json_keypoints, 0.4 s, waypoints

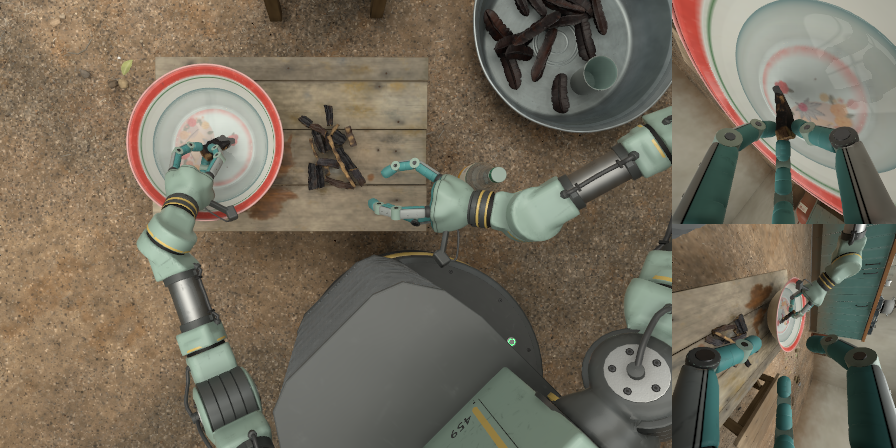R 357 -206 492, 72 51 -47, 63 -20 75, 59, tips 0 -38 147, 32 19 147, -33 19 147. L 665 -26 354, 43 -56 -71, -44 56 -71, 16, tips 0 18 147, 13 -9 146, -12 -8 145. Camera 400 -116 1358, -2 1 -100, -71 -71 1
{"right": {"points": [270.9, -267.5, 547.8, 332.4, -198.1, 462.1, 382.0, -213.5, 521.6], "thumb": [0.0, -37.6, 147.0], "index": [32.2, 18.7, 146.6], "middle": [-32.5, 18.9, 146.7]}, "left": {"points": [612.6, 41.1, 439.1, 656.7, -16.0, 341.6, 672.5, -36.1, 367.2], "thumb": [0.0, 18.3, 146.5], "index": [13.2, -8.5, 145.7], "middle": [-11.7, -8.0, 145.4]}}

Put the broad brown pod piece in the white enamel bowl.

{"right": {"points": [270.8, -267.4, 547.8, 332.5, -198.0, 462.2, 381.8, -213.3, 521.5], "thumb": [0.0, -37.7, 147.0], "index": [32.0, 18.7, 146.0], "middle": [-32.6, 18.6, 146.6]}, "left": {"points": [610.6, 43.5, 450.9, 648.9, -6.2, 344.0, 676.2, -41.0, 388.2], "thumb": [0.0, 33.0, 146.4], "index": [28.2, -16.7, 146.6], "middle": [-27.7, -15.5, 146.2]}}
